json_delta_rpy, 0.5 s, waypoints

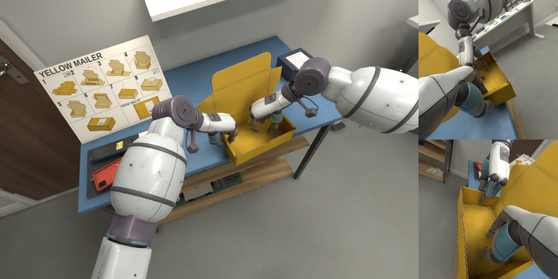R 750 -56 804, -2 -2 -100, 50 87 -3, 15, tips 21 33 153, 23 82 154, 9 54 93. L 736 104 828, 0 -3 -100, -15 99 -3, 0, tips 22 -51 152, 24 -74 153, 9 -56 78. Base. Camera 377 206 1426, 55 -8 -83, -33 -94 -12

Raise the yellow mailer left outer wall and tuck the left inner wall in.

{"right": {"position": {"x": -4.4, "y": -4.1, "z": -19.2}, "rotation": {"roll": -2.1, "pitch": 1.5, "yaw": 0.4}, "grip": 0.13, "thumb": {"thumb_x": 0.3, "thumb_y": 0.8, "thumb_z": 0.2}, "index": {"index_x": 0.0, "index_y": 1.6, "index_z": 1.5}, "middle": {"middle_x": 0.0, "middle_y": 0.0, "middle_z": 0.1}}, "left": {"position": {"x": 2.0, "y": -0.3, "z": -1.8}, "rotation": {"roll": -6.8, "pitch": -1.1, "yaw": 0.1}, "thumb": {"thumb_x": 3.3, "thumb_y": -27.9, "thumb_z": -13.1}, "index": {"index_x": 3.5, "index_y": 20.2, "index_z": -7.6}, "middle": {"middle_x": 0.0, "middle_y": 0.4, "middle_z": 0.8}}}
